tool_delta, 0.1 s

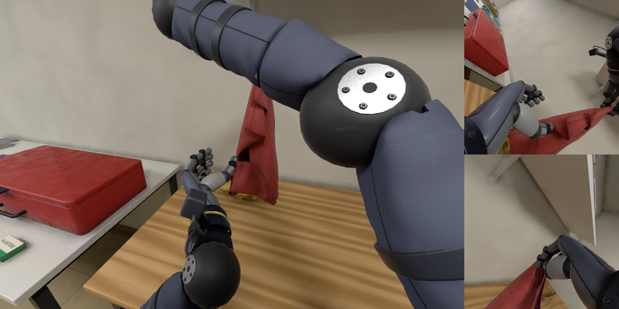R 67 -10 508, 54 74 40, 60 -67 44, 0, tips 13 59 116, 22 45 121, 4 63 128, -13 50 122, -27 53 109. L -27 173 370, 47 -26 84, 87 0 -49, 50, tips 15 -15 124, 21 -79 125, 4 -79 125, -13 -80 122, -28 -82 109. Base. Head -3 24. Camera 537, 0 41 91, 100 0 0

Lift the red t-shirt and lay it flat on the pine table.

R500500500t506516490i498490494m501482491r500500500l500501500 L500500500t500500500i500500500r500501500l500500499 B500500500 E500501
